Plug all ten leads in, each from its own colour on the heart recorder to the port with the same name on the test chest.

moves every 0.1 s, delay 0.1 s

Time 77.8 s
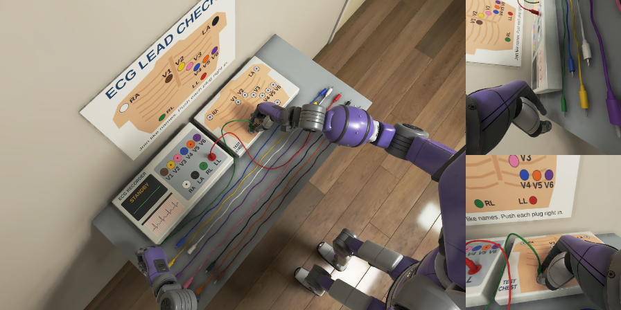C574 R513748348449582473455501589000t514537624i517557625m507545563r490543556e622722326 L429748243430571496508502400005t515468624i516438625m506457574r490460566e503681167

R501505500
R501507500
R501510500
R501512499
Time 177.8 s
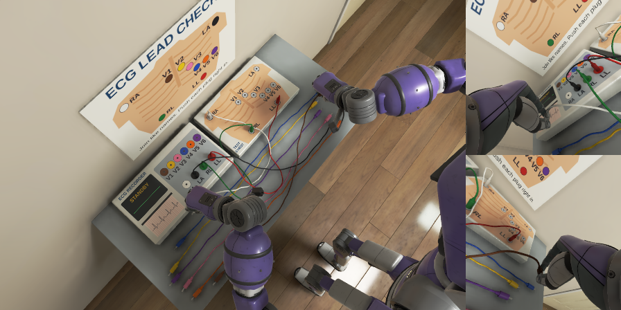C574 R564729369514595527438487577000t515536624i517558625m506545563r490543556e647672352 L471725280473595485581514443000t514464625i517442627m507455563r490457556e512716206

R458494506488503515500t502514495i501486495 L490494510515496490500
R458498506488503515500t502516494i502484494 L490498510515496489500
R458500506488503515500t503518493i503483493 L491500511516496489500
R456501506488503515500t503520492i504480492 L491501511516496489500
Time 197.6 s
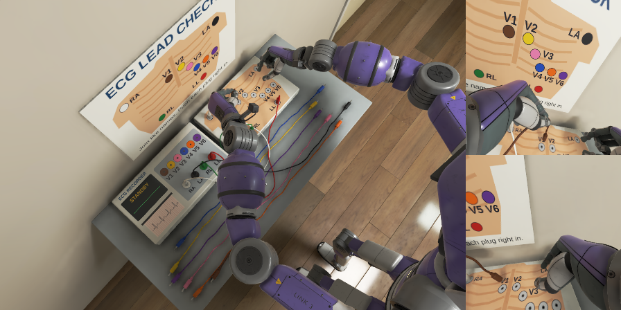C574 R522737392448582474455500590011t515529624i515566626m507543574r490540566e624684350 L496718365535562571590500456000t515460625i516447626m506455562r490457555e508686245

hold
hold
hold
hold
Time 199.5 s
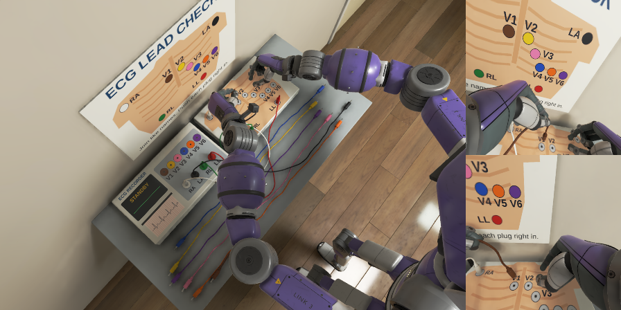C574 R513739385453586479447491584000t516538622i517557623m506543572r490540564e617685349 L496718365535562571590500456000t515460625i516447626m506455562r490457555e508686245

R480506483507494498500t499488504i498513504m500500502
R484504487505496499500m500500502
R488504491m500500502
R491503494501500500500
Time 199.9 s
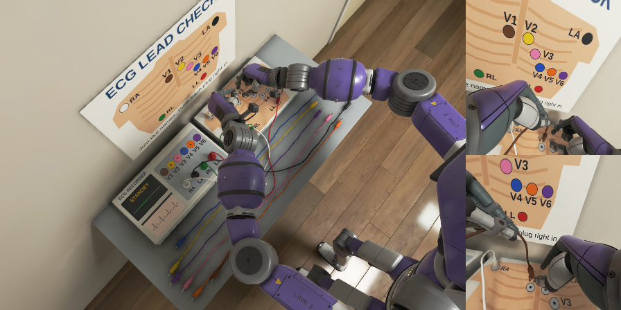C574 R504741378457589485439483577008t515531624i516565625m506543573r490540566e610687346 L496718365535562571590500456000t515460625i516447626m506455562r490457555e508686245

R493503495
R495502496
R497502497
hold
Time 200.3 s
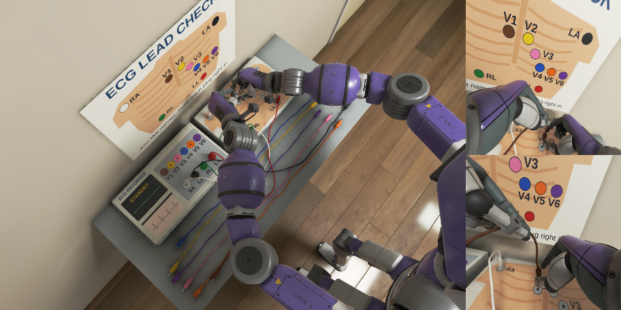C574 R500742376457589486439483577009t515530624i516566625m506543575r490540566e607688344 L496718365535562571590500456000t515460625i516447626m506455562r490457555e508686245

hold
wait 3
R499500500t500506500i500497500
R499500499
R499500499t500506500i500496500
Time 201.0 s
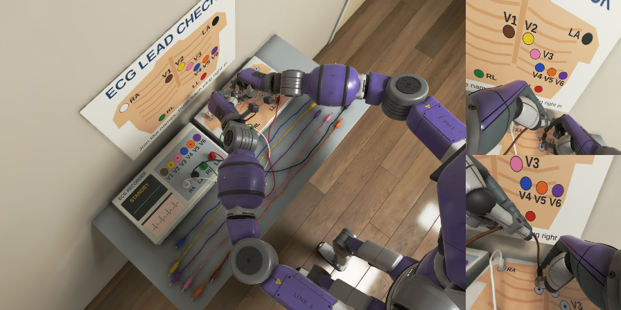C574 R500743375457589486439483577008t515531625i516566626m506543575r490540566e607688344 L496718365535562571590500456000t515460625i516447626m506455562r490457555e508686245

Rt500505500i500496500
Rt500504500i500496500
Rt500505500i501496500
Rt500503499i501496499m500500499
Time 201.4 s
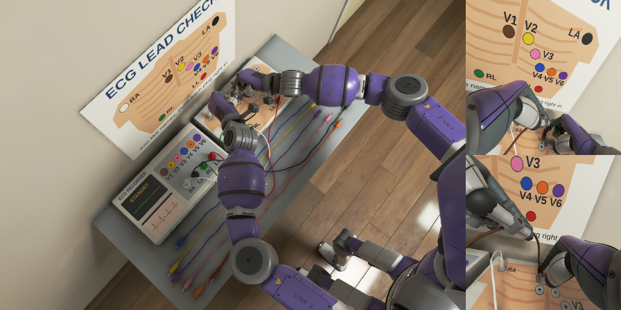C574 R500743375457589486439483577000t515537625i515562626m506543575r490540566e606688344 L496718365535562571590500456000t515460625i516447626m506455562r490457555e508686245

Rt500507497i501492497m500500497r500500498
Rt501512495i502487495r500500497 Lt502483494i503517494
R501500500498500500500t501516493i502485494m500500497 L500502500t502480492i504520492
R502500500496500501500t502516493i502484494m500500497r500500497 L500505499t502479492
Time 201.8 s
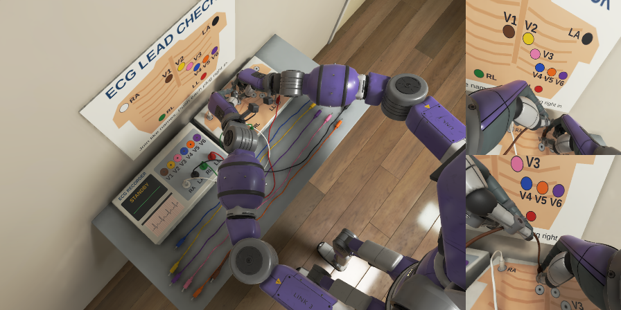C574 R500743375457589486439483577000t515538624i516560625m507543572r490540564e606688344 L496718365535562571590500456000t515461625i516448626m506455562r490457555e508686245

R503500501493501501500t502517494m500500497r500500497 L500509498
R504500501490502501500t502516494i503484494m500500497 L499512497
R504499501489502502500m500500497r500501497 L499513497
R505500501489502502500 L500513497
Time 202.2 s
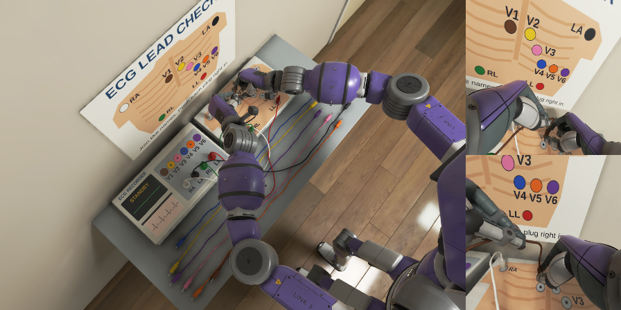C574 R501743375455587477440490580000t515539624i516560625m507544569r490540561e607688344 L496722364535562571590500456000t515461625i517449626m506455562r490457555e509688244

R504501500492502501500m500500497r500501497 L500510498
R503501500495501501500 L500507499
Rm500500497r500501498
R500500500499500500500
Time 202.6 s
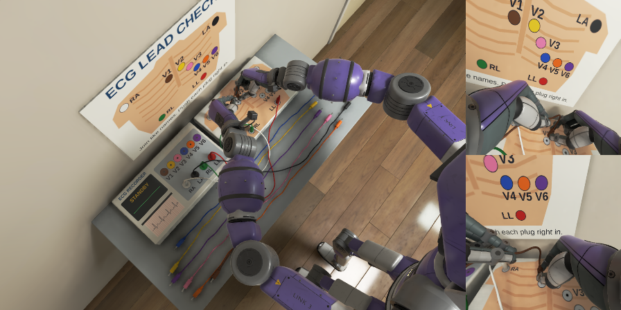C574 R502743375453582468442499582000t515539624i516560625m507544565r490541557e608689345 L496726363535561571590500456000t515461625i517449626m506455562r490457555e509690243

hold
R500499500m500501499r500501499
hold
hold
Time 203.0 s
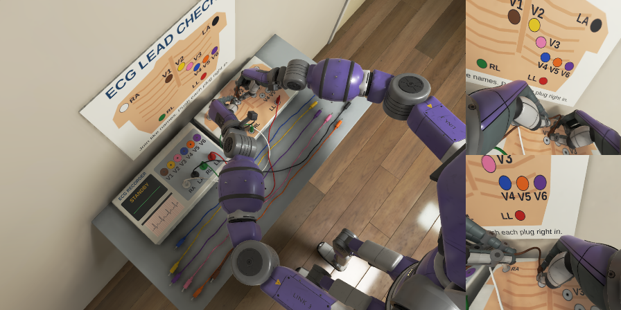C574 R502743375453582467442500582000t515539624i516560625m507544563r490543556e608689345 L496726363535561571590500456000t515461625i517449626m506455562r490457555e509691243

hold
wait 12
Rt503516494
hold
hold
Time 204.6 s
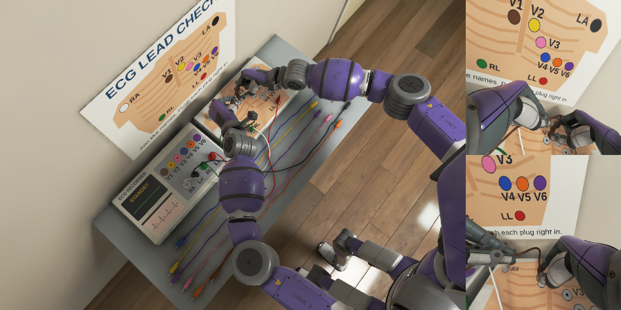C574 R502743375453582467442500582000t515539624i516560625m507545563r490543556e608688345 L496726363535562571590500456000t515461625i517449626m506455562r490457555e509690243

hold
R500503500499500500500
R500506501
R500508501499501499500
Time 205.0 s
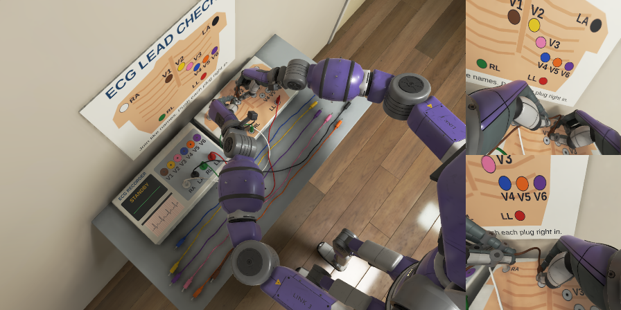C574 R502743375453582467442500582000t516539624i516560625m507545563r490543556e608689344 L496726363535562571590500456000t515461625i517449626m506455562r490457555e509690243

R501509500498501499500e496500498
R501509500
R500507500
R500507500
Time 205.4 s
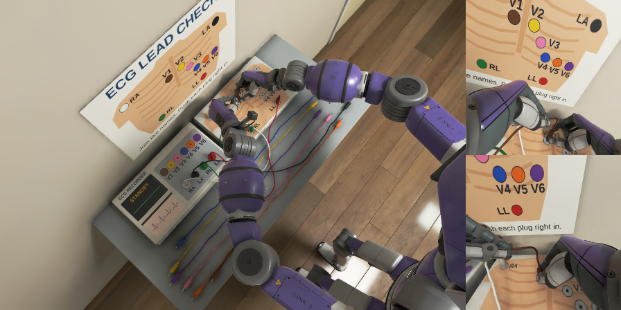C574 R503746375453581466443502582000t516539624i516560625m507545563r490543556e607689343 L496726363535562571590500456000t515461625i517449626m506455562r490457555e509690243

R501506499
R501506499
hold
hold
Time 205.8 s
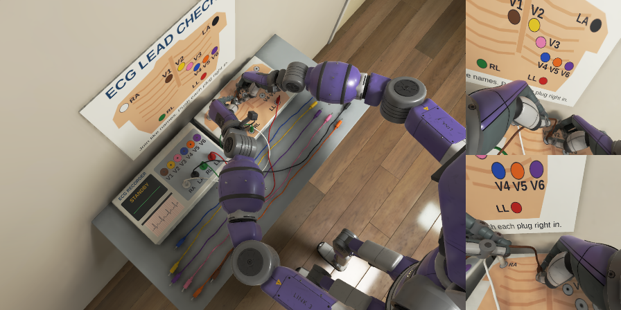C574 R503748375453581466443502582000t517538624i516559625m507545563r490543556e606690343 L496726363535562571590500456000t515461625i517449626m506455562r490457555e509690243

hold
Rt502524490i504477490
Rt502527488i504473488
R501504500t502528487
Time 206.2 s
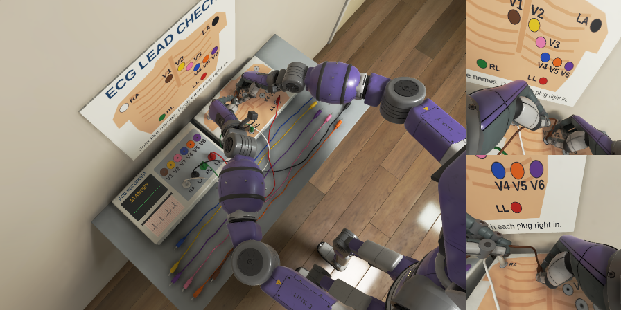C574 R503748375453581466443502582000t517539624i516559625m507545563r490543556e606690343 L496726363535562571590500456000t515461625i517449626m506455562r490457555e509690243

Ri505473487
R500504499t502527487
R500505499
R500507499
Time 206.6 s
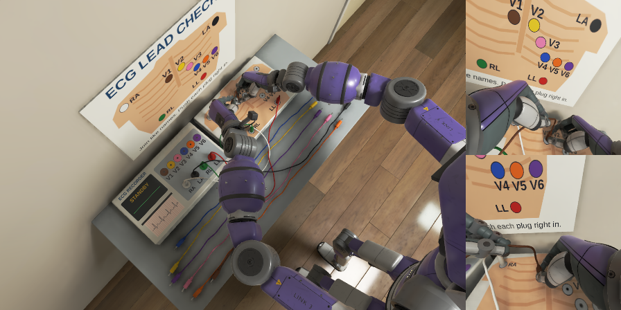C574 R503748375453581466443502582000t517539624i517559625m507545563r490543556e606690343 L496726363535562571590500456000t515461625i517449626m506455562r490457555e509690243

R501509499
R501512499
R502514499
R502515498
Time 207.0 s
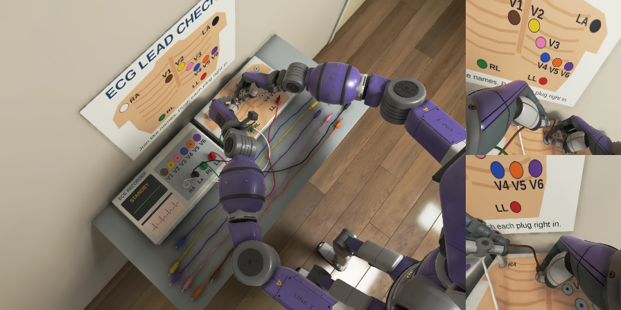C574 R503749375452581466443501582000t518540624i517559625m507545563r490543556e606691343 L496726363535562571590500456000t515461625i517449626m506455562r490457555e509690243

R500513498 L499501501
hold
Rt502520490
R497504496t499497503i499502502m499499511r500497511
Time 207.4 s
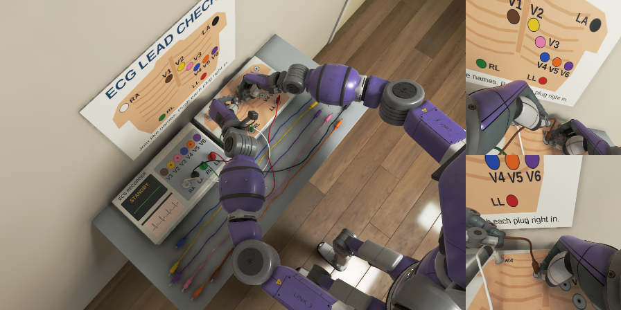C574 R504752376453581466444502583000t516546622i517554623m507545563r490543556e606692342 L496726363535562571590500456000t515461625i517449626m506455562r490457555e509690244

hold
R498504496500499499500t499488502i498506501m500500506r500499506
R499503498t500483501i499505500m500500502r500500502
R500501500t500481501i499505500m500500502
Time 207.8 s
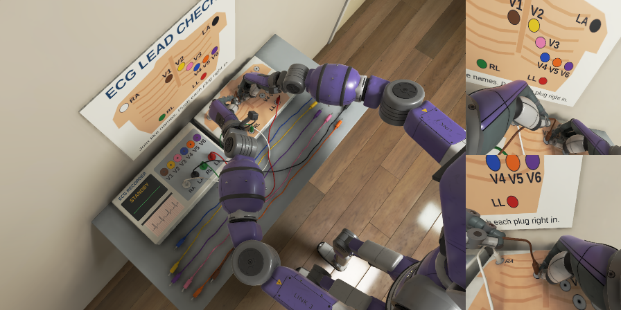C574 R504751376453581466443502582000t515545623i516558625m506544573r490540565e606692342 L496726363535562571590500456000t515461625i517449626m506455562r490457555e509690243

Rt500484502i499505501m500500502
R501500501t499490501i499505501
Rt500498500i500502500
R499498500t500510498i500495498m500500499r500500499
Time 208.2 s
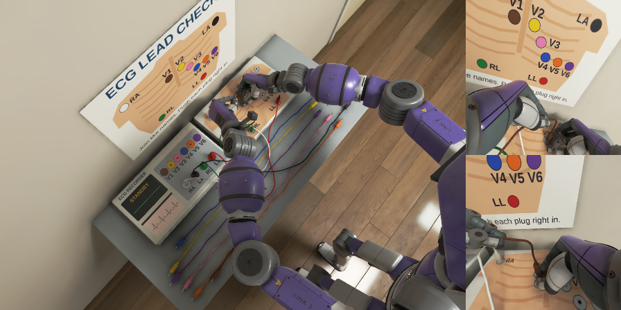C574 R504751376454582465443502582011t515526624i516561625m506544574r490540566e606692342 L496726363535562571590500456000t515461625i517449626m506455562r490457555e509690243

R497495499501500501500t501519496i502487496m500500497r500500497
R496492498502500501500t502525492i503480492
R496493498t503524490i504479490m500500497r500500497
R495494497t502510496i502489495m500500497r500500497
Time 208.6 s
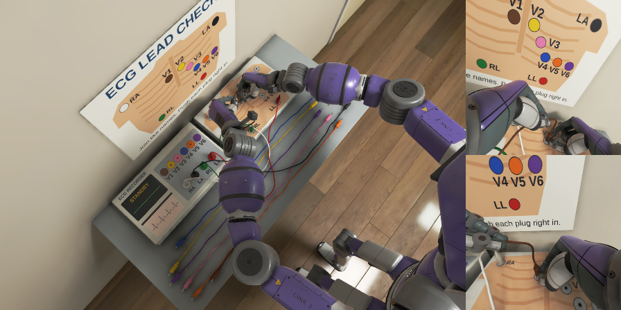C574 R503750376453582467443501582000t515540621i517553623m506544572r490540563e606691343 L496726363535562571590500456000t515461625i517449626m506455562r490457555e509690243

Rt502502500i501496499m500500497
Rt502497502i500501501m500500497r500500497
R497498497500500501500m500500497r500501498
Rt502498501m500500497r500501498
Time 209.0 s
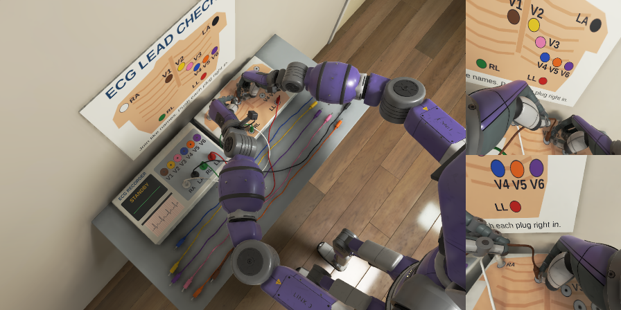C574 R503748376453582467443501582000t514541621i517553623m506544569r490540560e606691343 L496726363535562571590500456000t515461625i517449626m506455562r490457555e509690243

Rt502498501i500501501r500501499
Rt501497501i499502501r500501500
R497499497t502498501i499500500m500500502r500500502
R495499495t502501500i500497499m500500503r500500503
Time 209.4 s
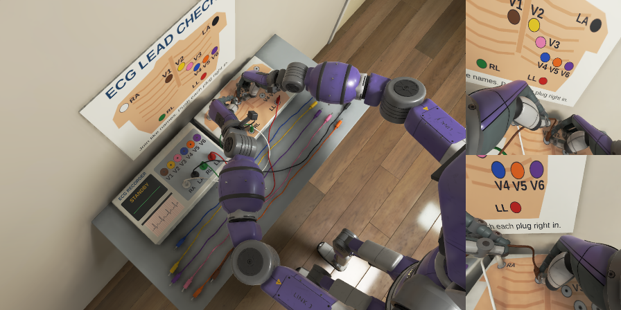C574 R503748376453582468443500582000t513539622i517555624m507544566r490541558e606690343 L496726363535562571590500456000t515461625i517449626m506455562r490457555e509690243

R493499493
Rm500500502
R494499494r500500501
Rt504502500
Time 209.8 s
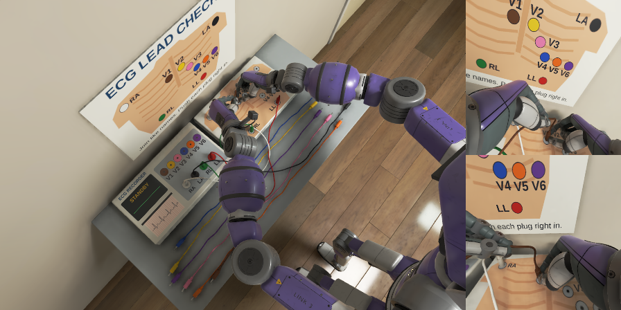C574 R502748375453582468444500583000t512539622i516556624m507544569r490541561e606690343 L496726363535562571590500456000t515461625i517449626m506455562r490457555e509690244

hold
hold
R496501495498499503500
R497503496496499506500
R498504496495499507500
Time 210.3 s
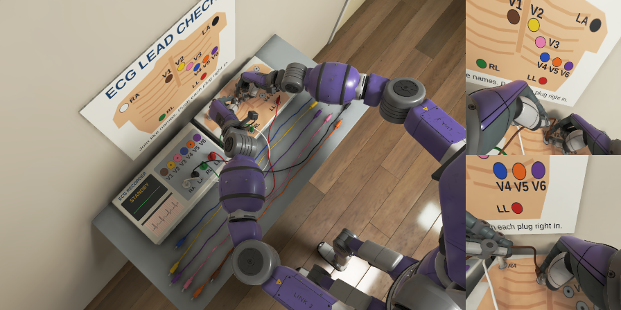C574 R502748375452581467443500582000t512539622i516556625m507544569r490541562e606691343 L496726363535562571590500456000t515461625i517449626m506455562r490457555e509690243

R498505496496500506500
R497504496497500504500
R497504496
hold
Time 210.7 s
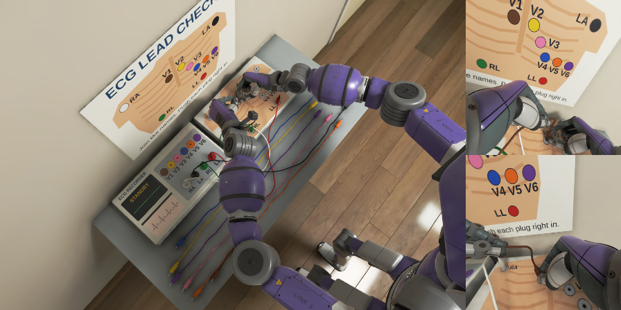C574 R502748375445575463444500583000t513539622i516556624m507544569r490541562e608694342 L496726363535562571590500456000t515461625i517449626m506455562r490457555e509690243

R497505495
R497506495
R497508495
R497510495
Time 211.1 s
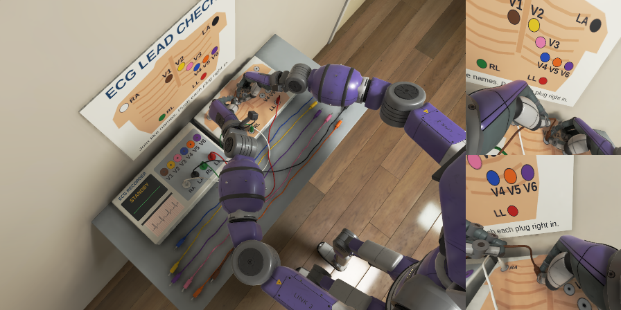C574 R503749376445575463444500583000t514539623i516556624m507544569r490541562e608695342 L496726363535562571590500456000t515461625i517449626m506455562r490457555e509690243

R497511495
R497510495
R497507495
hold
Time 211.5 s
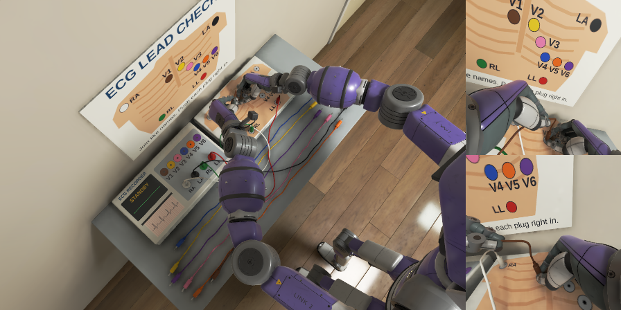C574 R503751375445575463444500583000t515537623i516557625m507544570r490541562e607696341 L496726363535562571590500456000t515461625i517449626m506455562r490457555e509690243

Rt500505499i501493498
Rt500506498i502492497
Rt500507498i502491497m500500499r500500499
Rt500506498i501493498
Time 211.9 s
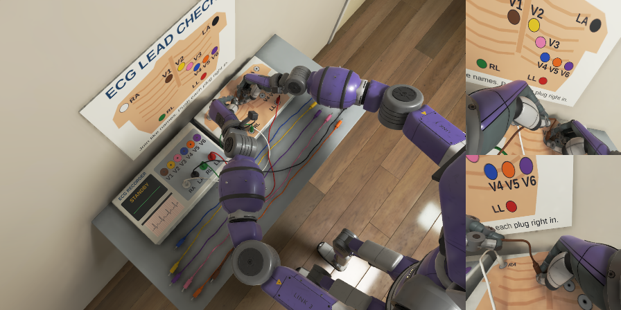C574 R503751375445575463444500583000t515537623i516557625m507544570r490541562e607696341 L496726363535562571590500456000t515461625i517449626m506455562r490457555e509690243

R497501496t500502499i500498499m500499500r500499500
R497498497t500499500i499500500m500500501r500500501
Rt501498500i500501500
Rt501498500i500501500
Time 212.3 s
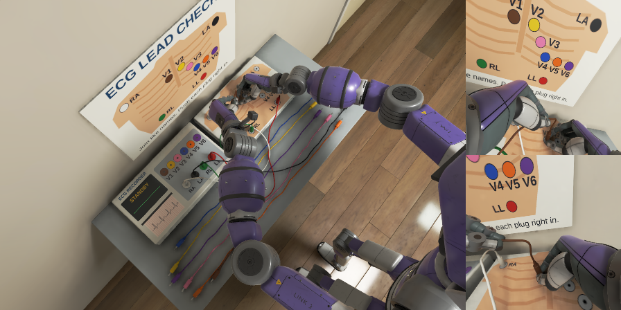C574 R503751375445575462443500582000t514537623i516558625m507544569r490541562e607696341 L496726363535562571590500456000t515461625i517449626m506455562r490457555e509690243

R498498498501500499500
R499497499501500498500
R498495499502499496500e498489504
R498493499504500495500e496485505
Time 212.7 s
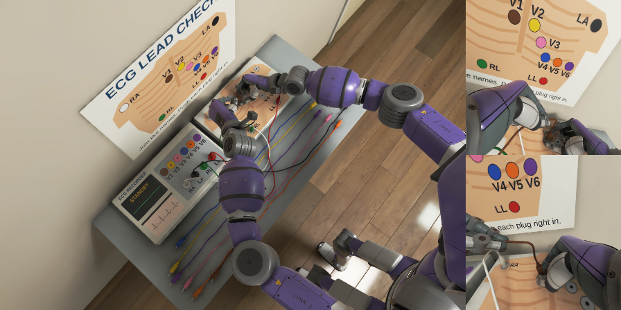C574 R502750375447576463443500582003t515534623i516560625m507544570r490541562e607695341 L496726363535562571590500456000t515461625i517449626m506455562r490457555e509690243

R498492499504500495500t500501500e497487504
R499494499503500496500i500498499
R500499499
Rt501502500
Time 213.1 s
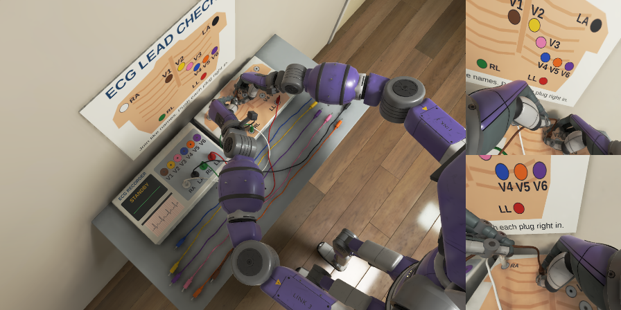C574 R501748374452581467443500582002t515534623i516560625m507544570r490541562e606690343 L496726363535562571590500456000t515461625i517449626m506455562r490457555e509691243

hold
Ri500499500
hold
hold
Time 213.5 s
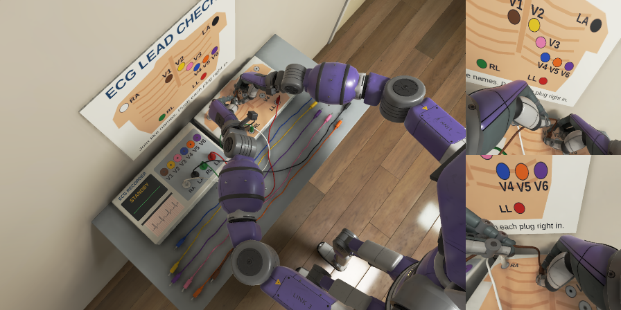C574 R501748374453582467443500582002t515535624i516560625m507544570r490541562e606689343 L496726363535562571590500456000t515461625i517449626m506455562r490457555e509690243

R500500501t500500501i499501501m500500503r500499503
R500500502t501506498i501494498
R501501502t501512496i502488496m500500499r500500499
hold
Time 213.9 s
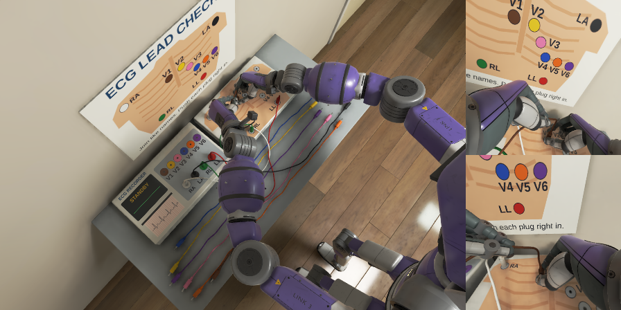C574 R501748375452582467443500582002t515535624i516560625m507544572r490540564e605689343 L496726363535562571590500456000t515461625i517449626m506455562r490457555e509690243

R501500501t501512496m500500497
Rm500500497r500500497
Rt501511497m500500497
Rm500500497r500501497
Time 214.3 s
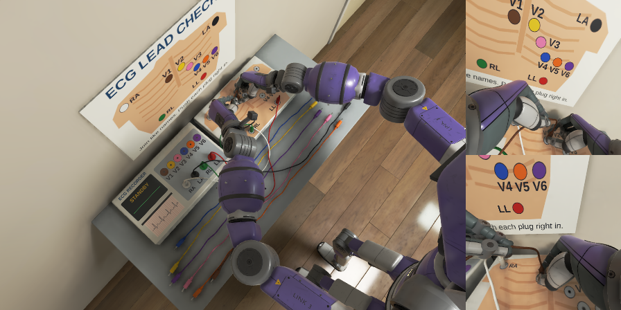C574 R502748375452582467443500582000t515536623i516558625m507544569r490541561e606690343 L496726363535562571590500456000t515461625i517449626m506455562r490457555e509691243

hold
Rm500500497r500501497
R501502500499500501500
R502503501498500503500
